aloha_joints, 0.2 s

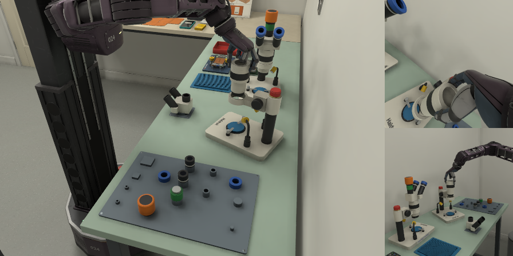R joints 110 27 -109 99 69 -68 80, 569 -47 261, 0 0 -100, 100 -4 0, 51, tips 13 7 105, 20 70 105, 5 71 105, -9 35 47, -19 36 42. Torso joints 691. Base. Camera 673 -917 651, -23 78 -59, 96 29 0
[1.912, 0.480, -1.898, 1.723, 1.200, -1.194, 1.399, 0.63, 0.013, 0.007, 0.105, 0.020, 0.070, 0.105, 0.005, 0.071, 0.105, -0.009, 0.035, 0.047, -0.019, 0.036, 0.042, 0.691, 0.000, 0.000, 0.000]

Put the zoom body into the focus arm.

[1.906, 0.467, -1.895, 1.723, 1.191, -1.198, 1.417, 0.44, 0.014, 0.034, 0.100, 0.019, 0.056, 0.104, 0.005, 0.057, 0.102, -0.009, 0.036, 0.047, -0.018, 0.036, 0.042, 0.691, 0.000, 0.000, 0.000]
